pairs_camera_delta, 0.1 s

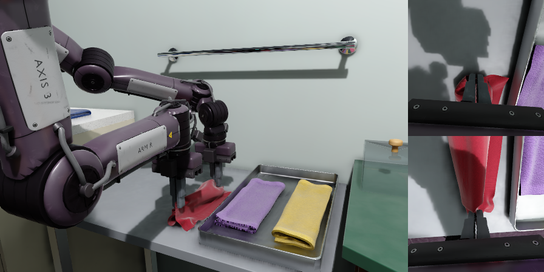R -60 156 721, 2 98 21, 89 8 -46, 3. L 38 135 905, 6 96 29, 89 8 -46, 2. Base. Camera 1104, -4 -97 -25

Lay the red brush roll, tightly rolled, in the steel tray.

R: position x=+0 y=+0 z=+0 grip=-3 | L: position x=-1 y=-6 z=-1 rotation rx=+0.0 ry=+0.0 rz=+0.1 grip=-2 | base forward=+0 left=+0 turn_left=+0.0
